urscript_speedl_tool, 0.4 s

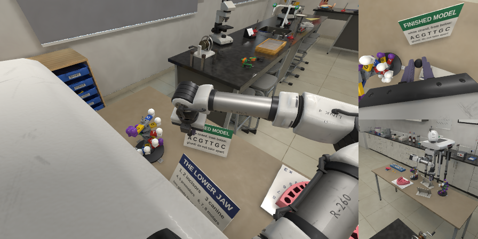R 42 452 420, 10 94 32, 94 1 -33, 20. Base. Head 44 43. Camera 662, 0 68 73, 100 0 0

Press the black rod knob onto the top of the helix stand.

speedl(in_tool([-0.004, -0.220, -0.079, 0.00, 0.00, 0.00]), a=5)
rq_move(214)
set_base([0.000, 0.000, 0.000])
set_head([0.00, 0.00])
